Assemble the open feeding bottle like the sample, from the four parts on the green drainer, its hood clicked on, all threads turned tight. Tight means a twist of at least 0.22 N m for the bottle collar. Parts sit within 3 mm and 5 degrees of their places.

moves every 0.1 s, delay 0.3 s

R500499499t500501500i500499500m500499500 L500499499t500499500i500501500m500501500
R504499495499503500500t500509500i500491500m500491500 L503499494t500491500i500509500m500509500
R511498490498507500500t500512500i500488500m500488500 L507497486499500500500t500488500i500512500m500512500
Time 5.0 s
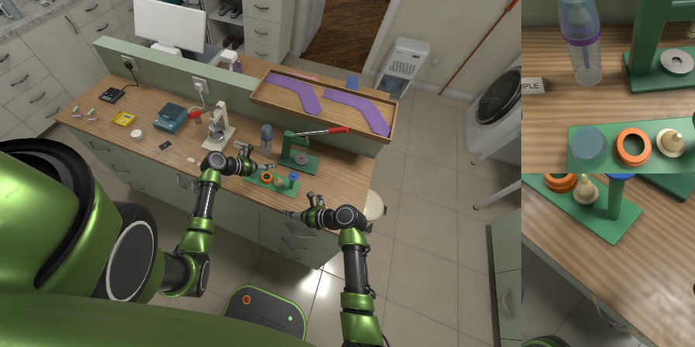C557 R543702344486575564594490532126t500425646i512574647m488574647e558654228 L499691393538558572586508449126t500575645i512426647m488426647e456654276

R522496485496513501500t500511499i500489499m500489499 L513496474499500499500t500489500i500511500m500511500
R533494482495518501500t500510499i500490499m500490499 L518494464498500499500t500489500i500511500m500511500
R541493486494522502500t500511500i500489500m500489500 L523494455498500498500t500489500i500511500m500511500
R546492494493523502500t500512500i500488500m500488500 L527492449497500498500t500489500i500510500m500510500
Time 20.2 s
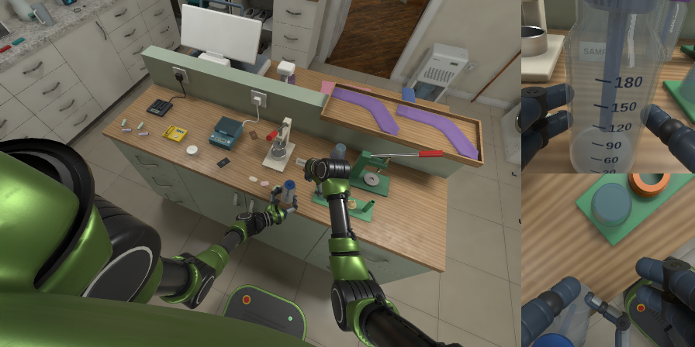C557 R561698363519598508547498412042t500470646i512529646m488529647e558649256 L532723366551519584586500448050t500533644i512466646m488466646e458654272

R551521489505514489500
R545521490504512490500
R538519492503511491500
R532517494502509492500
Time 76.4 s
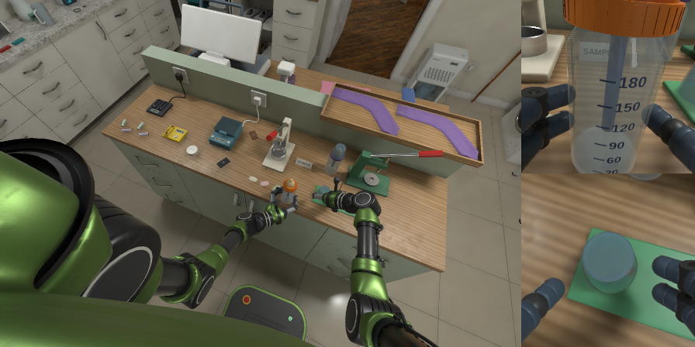C557 R572718365501581558600500498066t500458646i512541646m488541646e565651251 L532723366551519584586500448050t500534645i512468646m488467646e458654273

R500511508
R499506504
hold
R499500499
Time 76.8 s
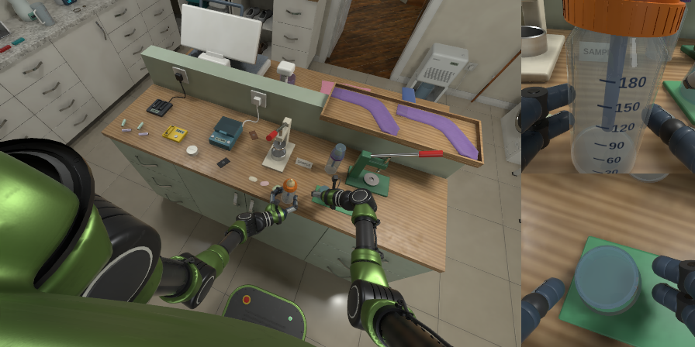C557 R572723369501581558600500498066t500458646i512541646m488541646e567648258 L532723366551519584586500448050t500534645i512467646m488467646e458654272

hold
hold
R500491499
R500482498
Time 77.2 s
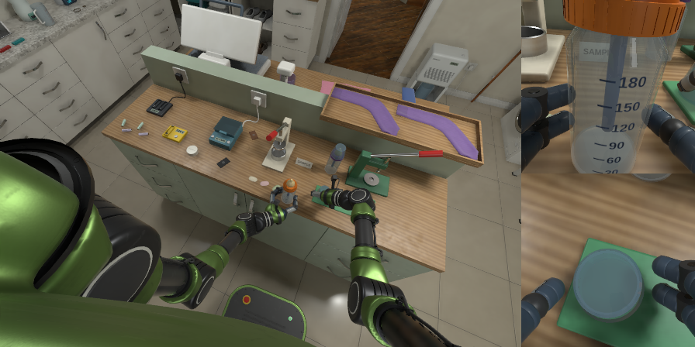C557 R572724370501581558600500498066t500458646i512541646m488541646e567648259 L532723366551519584586500448050t500534645i512467646m488467646e458654272

R500477492
R499480485499500500500
R499487482
R499493482
R500498488
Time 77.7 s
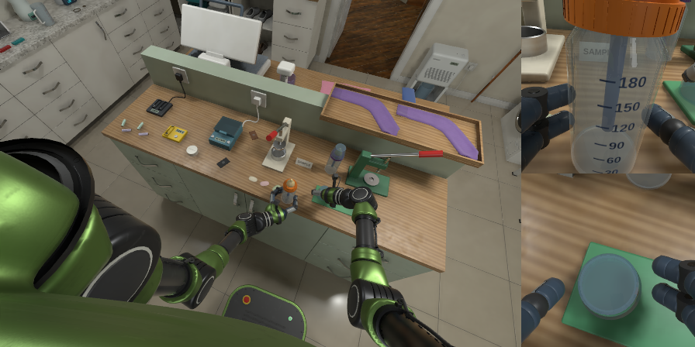C557 R572719368501581558600500498066t500458646i512541646m488541646e566650254 L532723366551519584586500448050t500534645i512467646m488467646e458654272

R500499494
hold
hold
R500504504501499500500
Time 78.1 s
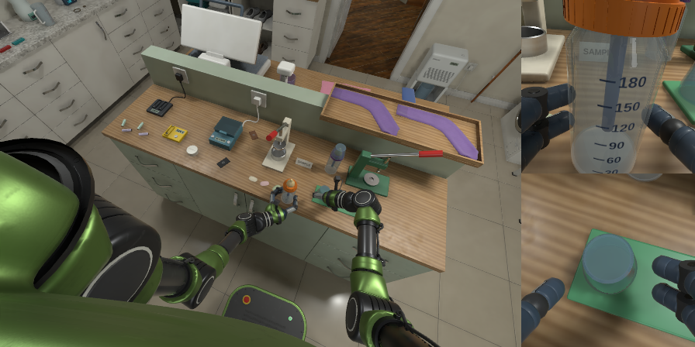C557 R572716364501582558600500498066t500458646i512541646m488541646e565651250 L532723366551519584586500448050t500534645i512467646m488467646e458654273

R500509509
R500515513
R500516513
R500515511
